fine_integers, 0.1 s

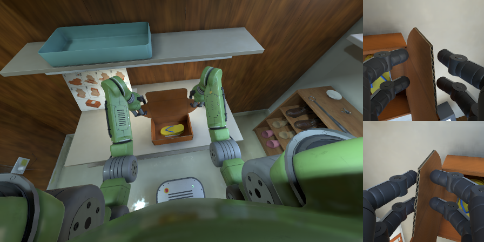R 565 -154 206, 31 14 -94, -95 0 -31, 12, tips 18 -13 147, 18 15 147, -18 14 147, -18 -12 147. L 559 157 206, 31 -14 -94, 95 1 31, 32, tips 19 23 146, 18 -25 147, -18 -24 146, -18 25 146. Base. Camera 100 -10 778, 51 -7 -86, -14 -99 0
56483,-15430,20612,-20153,19603,-1798,1205,1830,-1287,14665,1842,1518,14672,-1842,1448,14684,-1842,-1181,14712,55896,15713,20648,20015,19719,1768,3172,1872,2282,14645,1842,-2490,14658,-1842,-2441,14640,-1842,2458,14638,0,0,0

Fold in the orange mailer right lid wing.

56498,-15433,20606,-20154,19605,-1798,342,1830,-787,14665,1842,1018,14672,-1842,848,14684,-1842,-581,14712,55918,15719,20625,20017,19723,1768,2310,1872,1782,14645,1842,-1990,14658,-1842,-1941,14640,-1842,2099,14637,-9,-2,0
